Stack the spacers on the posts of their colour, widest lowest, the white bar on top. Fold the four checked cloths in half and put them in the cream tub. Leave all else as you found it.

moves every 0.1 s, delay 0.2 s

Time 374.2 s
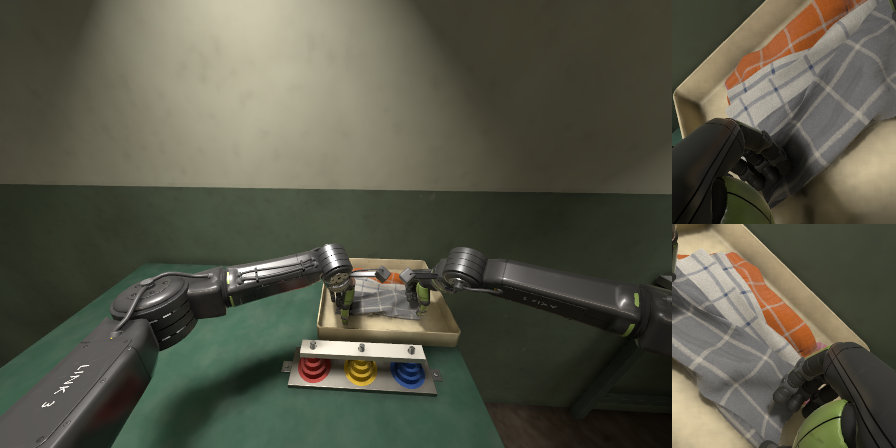C526 R557609364498600500490500600033t515523625i521571625m504571626r488572621l472574609e615551287 L510615364500599484482485403044t515483625i521424625m504424625r487423622l473421610e435562315

L499499494i500499501
L499499494
L498499496
hold
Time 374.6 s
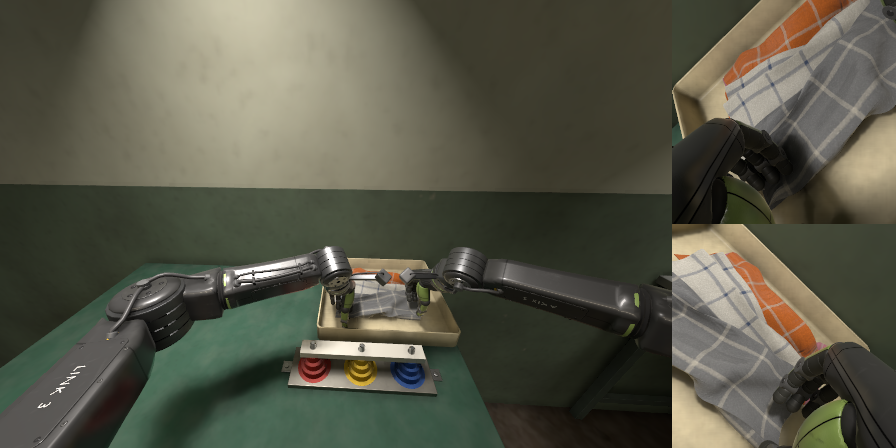C526 R557609364498600500490500600033t515523625i521571625m504571626r488572621l472574609e615551287 L510615362500599484482484403044t515483625i521423626m504424625r487423622l473421610e434563315

hold
Lm499499501
hold
Rt500505499i500498500m500498499r500497500l500497500 L500498499
R499500499501500500500t501509498i500496499m500497499 L499497499m500499500
R498501499t500504500i500499500m500498500r500498500 L499494499t500494500i500506500m500505500r500505500l500503500
R498502499501500500500t500498500i500499500m500499500 L499492499502500500500
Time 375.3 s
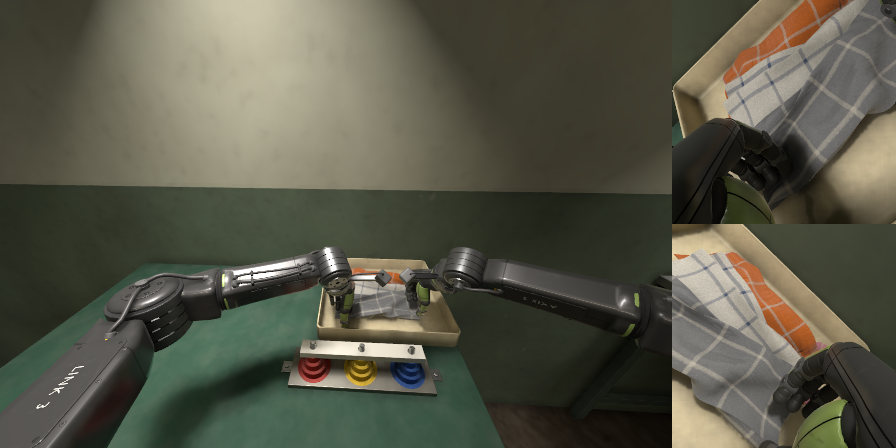C526 R557609364498600500490499600030t515525624i521570625m504570625r488571621l472572609e615551286 L510614362500599484482484403045t515483625i521423626m503423626r487423622l473421610e433562315

R498502498502500500500 L499492500504501500500t500498500i500502500m501501500r500507500l500506500
R498503498502500500500t500497500 L499492503505501499500t500490498i500505499m501503499r500507500l500508500
R498504498502500500500 L499494505506501499500t500499500i500501500m500502500r500501500l500502500
R498504498502500500500 L498497506507501499500i500501500m500502500r500498500
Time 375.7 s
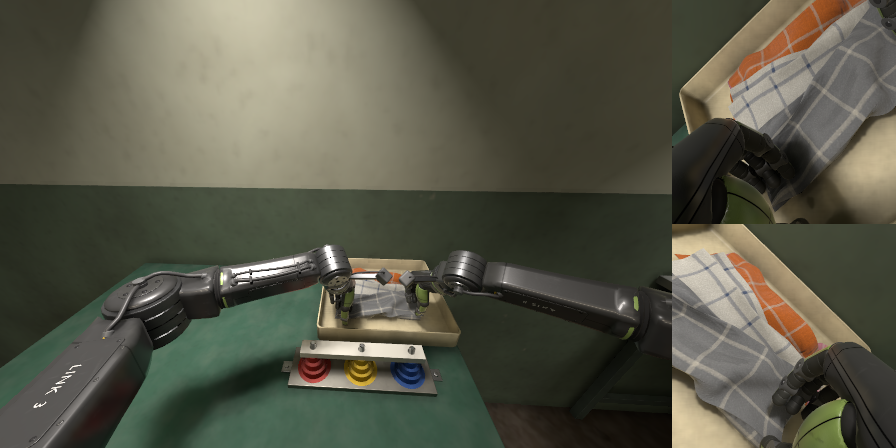C526 R557610364498600503490497599028t515526624i521568625m504569625r488569621l472571609e615552286 L509612362500599488482488402036t515479625i521428626m504427626r487429622l473426610e432561315

R498503498502500500500 L498499507507501499500
R498503499502500500500 L498500507507501499500
R498503499502500500500 L499502506506501500500
R498502498502500500500e500499500 L499504504505501499500
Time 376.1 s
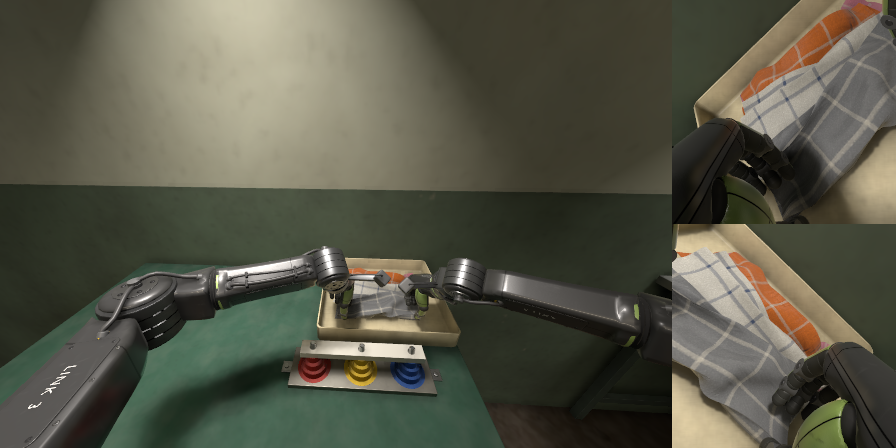C526 R556612364498600506490494599028t515525624i521568625m504569625r488569621l472571609e616553286 L509611366502600497480498402032t515477625i521430626m504429626r487429622l472427610e431562315

R498502498 L500504502504501499500
R499501499501501499500 L499504500
R499501499 L499503499
R499500499501500500500
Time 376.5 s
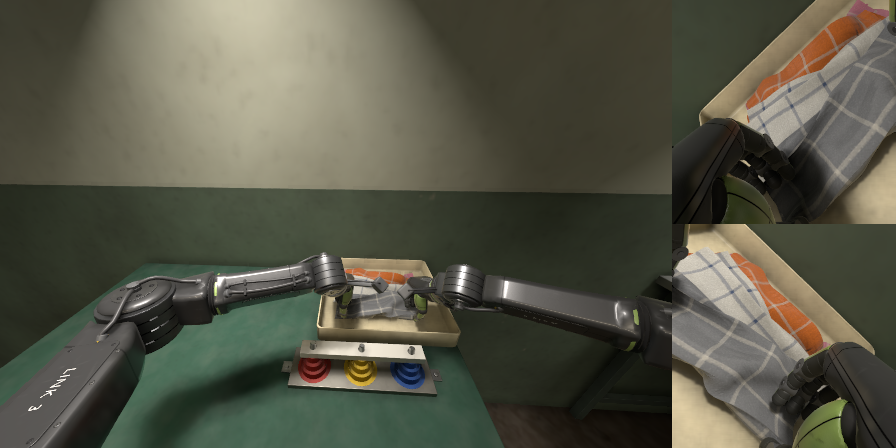C526 R556614364498600508491492599028t515525624i521568625m504569625r488569621l472571609e616553286 L509613368502600504479505402033t515477625i521430626m504429626r487429622l472427610e430564315

R499499499
hold
hold
R499500499 L499500500
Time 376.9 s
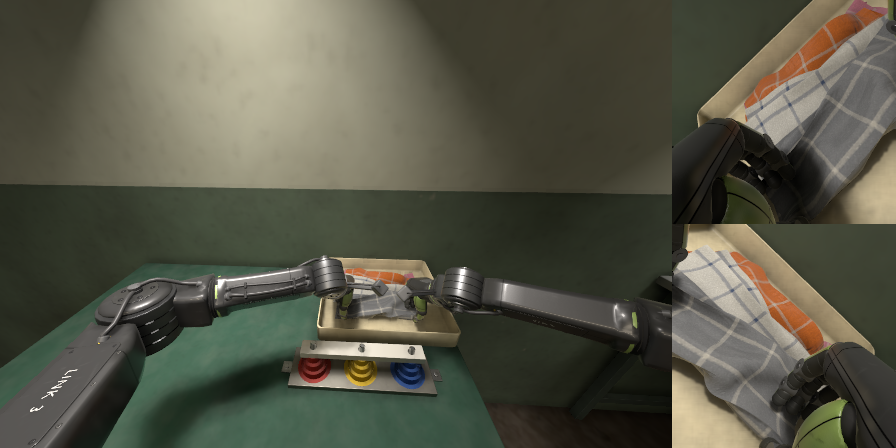C526 R556614364498600509491491599028t515525624i521568625m504569625r488569621l472571609e616554286 L509614368502600504479505402033t515477625i521430626m504429626r487429622l472427610e430564314

R499502499 L499502500
R499503498 L499503499
R499503498 L499503499
R499503499 L499503499
R499503499 L499503500
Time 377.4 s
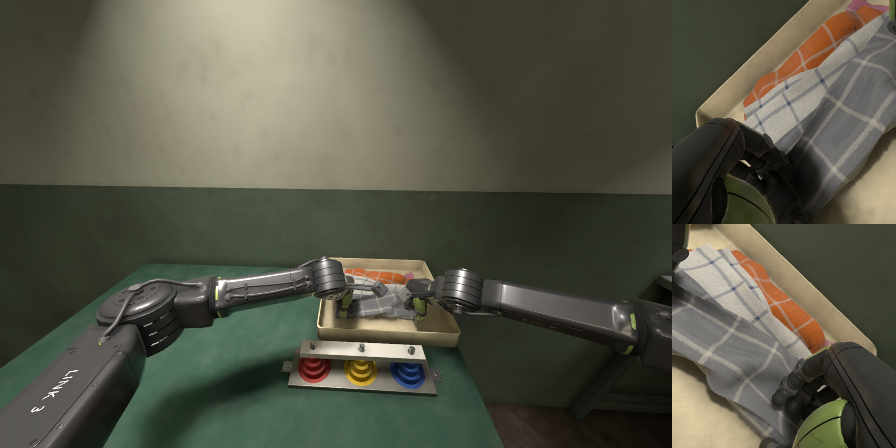C526 R556615364499600509491491599028t515525624i521568625m504569625r488569621l472571609e616554286 L509615368502600504479505402033t515477625i521430626m504429626r487429622l472427610e430565314

R499502499 L499502500
R499501499 L499502499
R499502499t500499501
hold
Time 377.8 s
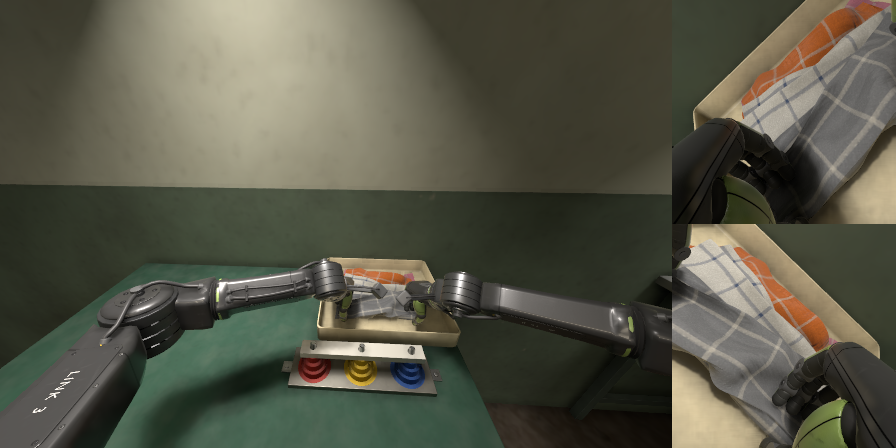C526 R556617364499600509491491599028t515525624i521568625m504569625r488569621l472571609e616555286 L509616369502600504479505402033t515478625i521430626m504429626r487429622l472427610e430565315

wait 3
Rt500498500
hold
hold
Rt500498501
R500502499499500500500
Rt500503500i500496500m500495500r500495500l500495500 Lt500494500i500506500m500506500r500505500l500504500
Rt500505500
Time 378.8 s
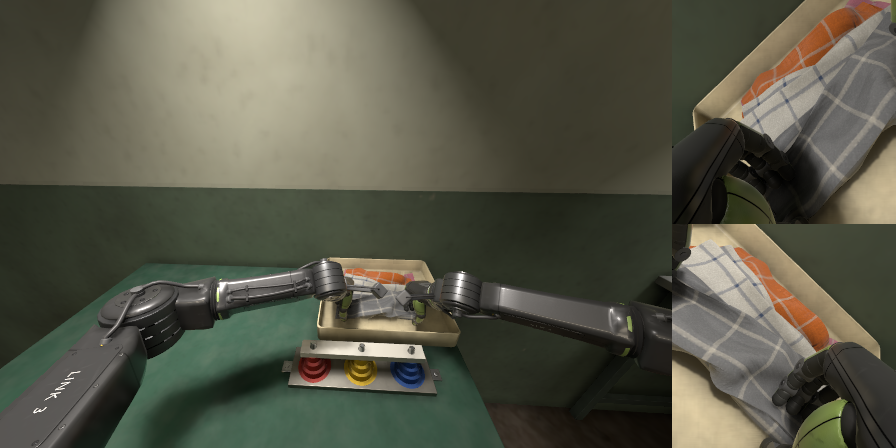C526 R556617364498600508491491599028t515526624i521568625m504569625r488569621l472571609e616555287 L509616369502600504479505402033t515477625i521430626m504429626r487429622l472427610e431565315

R499501499i500496500m500495500r500495500l500494500 Li500506500m500506500r500505500l500504500
Rt500505500i500496500m500495500r500495500l501494500 Lt500494500i500506500m500506500r500505500l500505500
Rt500505500i500496500m500495500r500495500l501494500 Lt500494500i500506500m500506500r500505500l500506500
R500501500t500505500i500495500m500495500r500495500l500494500 Li500506500m500506500r500505500l500506500
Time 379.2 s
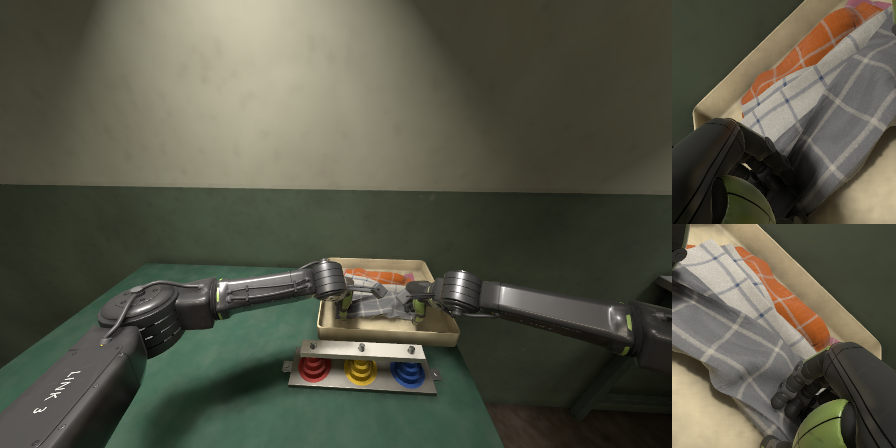C526 R556617364498600508491492599020t515529624i521564625m504564625r488564621l472565610e615555287 L509616369502600504479504402023t515474625i521436626m504435626r487434622l472431610e431565315

Rt500505500i500495500m500495500r500495500l500494500 L499501500t500493499i500506499m500506499r500506500l500506499
Rt500506500i500495500m500495500r500495500l500494500 Lt500493499i500506499m500506499r500505500l500506500
R500502499t500507500i500495500m500495500r500495500l500494500 Lt500493500i500506500m500506500r500506500l500506500
Rt500508499i500495500m500495500r500495500l500494500 L500501499t500494500m500505500r500506500l500505500
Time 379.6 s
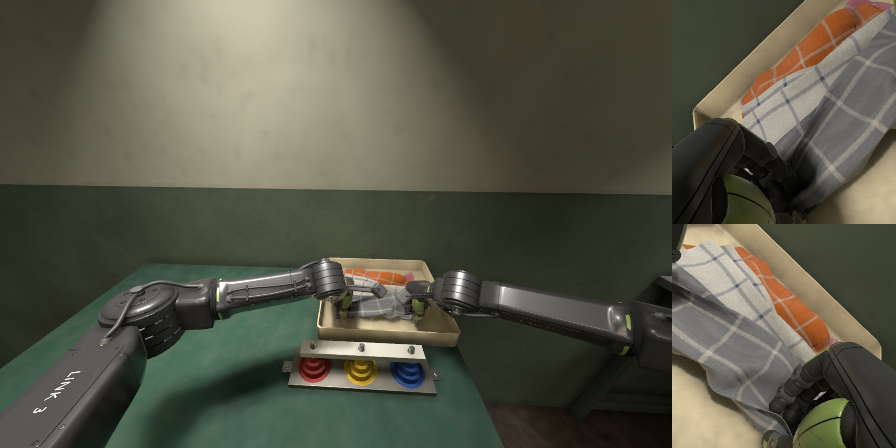C526 R556617364498600508491492599011t515532625i521559625m504558625r488558622l472558610e615555287 L509616369502600504479504402011t515469625i521443625m504442625r487441622l472439609e431565315

Rt500508499i500494500m500494500r500495500l500494500 Lt500493500i500505500m500505500r500506500l501506500
R500502499t500509499i500493499m500494499r500495500 Lt500491499i500506499m500506499r500506500l501506500
Ri500493498m500499499r500495500 L499502499t500490498i500506498m500506499r500506500l500506500
Rt500511497i499493498m500497499r500496500 Lt500487496i499506498m500503499
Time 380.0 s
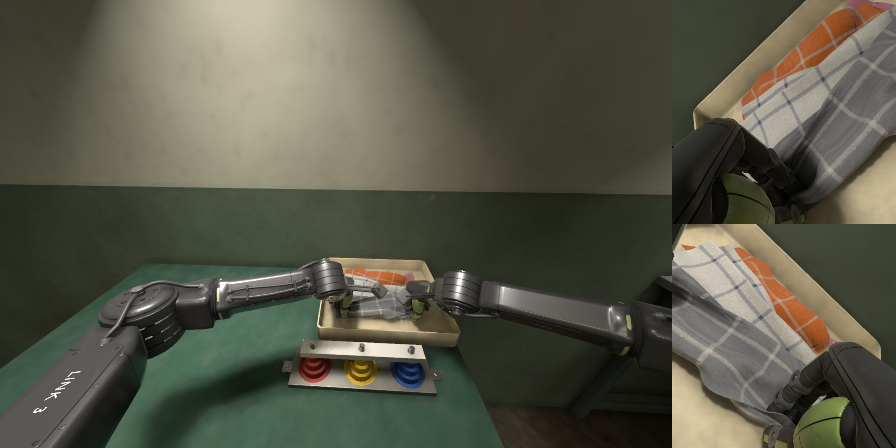C526 R556616364498600508491492599001t516538625i521554626m504553626r488552622l472550610e616555287 L509616369502600504479505402004t515466626i521448626m504447626r487448622l472446610e431565315

R500502498t502526489i498485494m501492496 Lt502472489i498513495m501506497
Rt504539479i497477489m501487494 L499501499t504460480i497521490m501509495
Rt505542475i498475487m501487493 Lt505456476i497524488m501510494
L499501499
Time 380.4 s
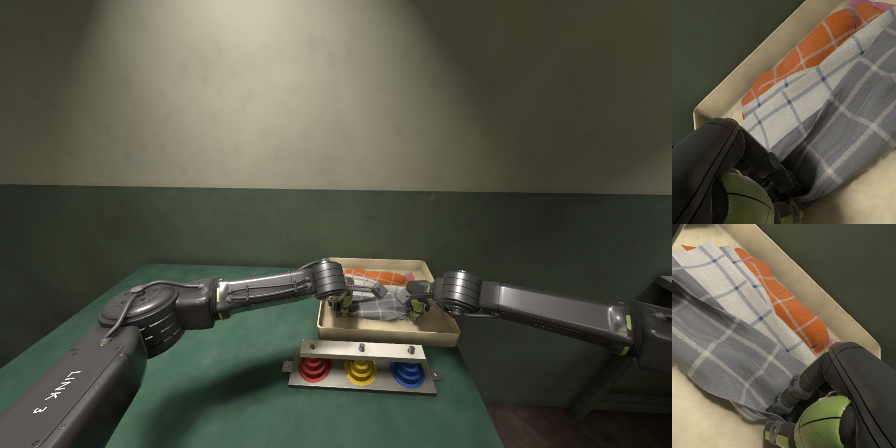C526 R556616364498600508491492599000t515539625i521553626m504553626r488547622l472549610e616555287 L509616369502600504479505402000t516463625i521450626m504451625r487453622l472451609e431565315

Ri497475488 Lm500510494
hold
L499502499t505457476
hold
R500502499m501487494
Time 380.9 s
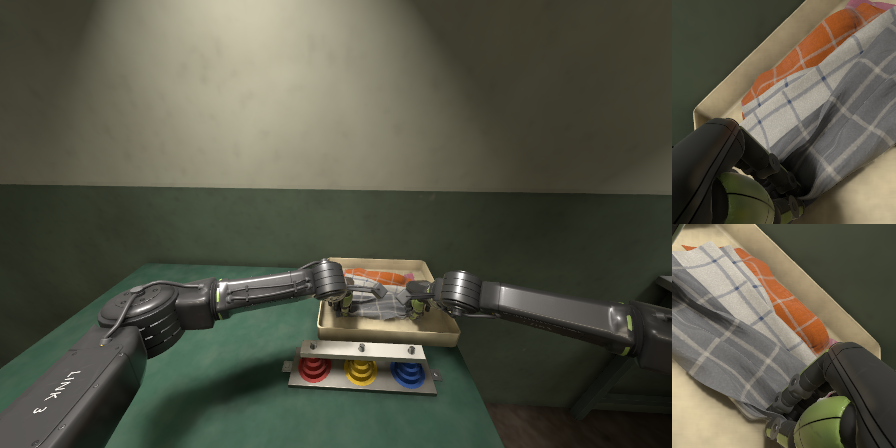C526 R556616364498600508491492599000t516541625i522553627m504553625r488547622l472549610e616555286 L509616369502600504479505402000t516461625i522450626m506451625r487453622l472451609e431565315

hold
Rt505540477
hold
hold
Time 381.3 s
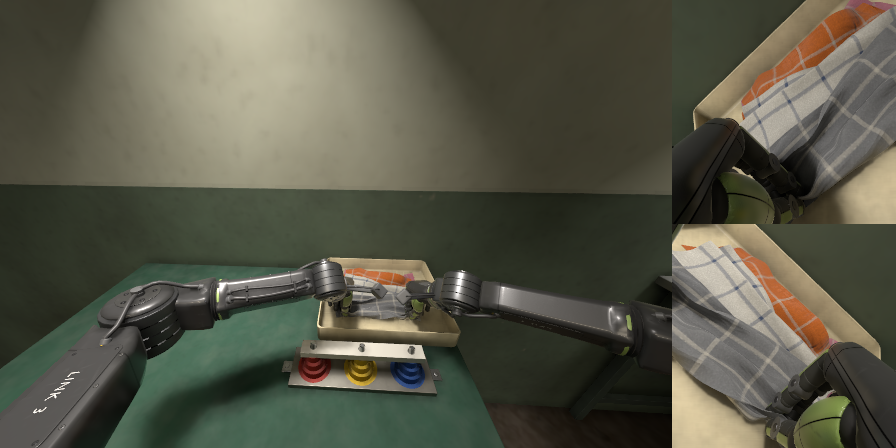C526 R556616364498600508491492599000t517542625i522554627m507553626r488547622l472549610e615555287 L509616369502600504479505402000t516461625i522450626m506451625r487453622l472451609e430565315

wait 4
R500500499 L499500500
R500498500 L499498500
R499496501 L500496500
R499494501 L500494500
R499493500 L499492500
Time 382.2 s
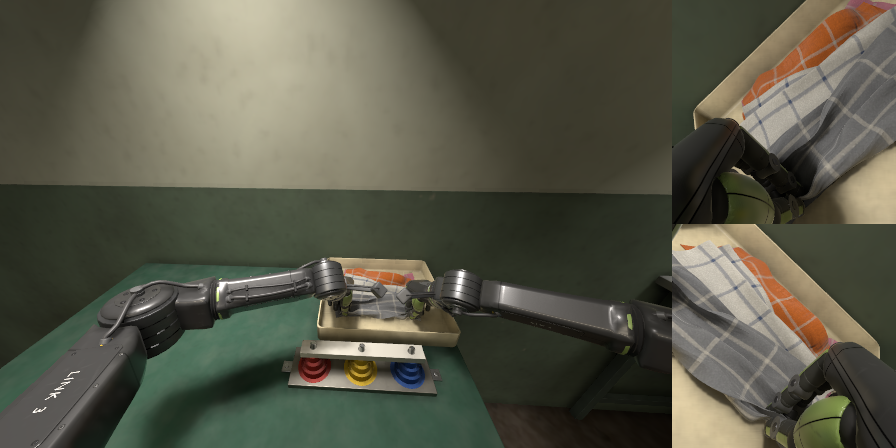C526 R556616364498600508491492599000t517542625i522554627m507553626r488547622l472549610e615554286 L509616369502600504479504402000t516461625i522450626m506451625r487453622l472451609e431565314

R500491501 L499491500
R499490501 L499490500
R499490502 L500490501
R499491502 L500490502
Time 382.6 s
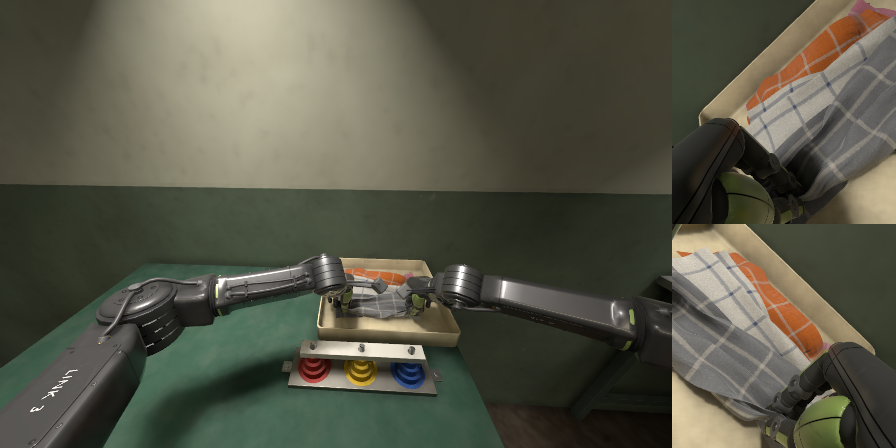C526 R556613365498600508491492599000t517542625i522554627m507553626r488547622l472549610e615553286 L509612369502600504479505402000t516461625i522450626m506451625r487453622l472451609e431564315

R500491502 L499491501
R500491501 L499492500
R499492501 L499493500
R499495500 L499495500
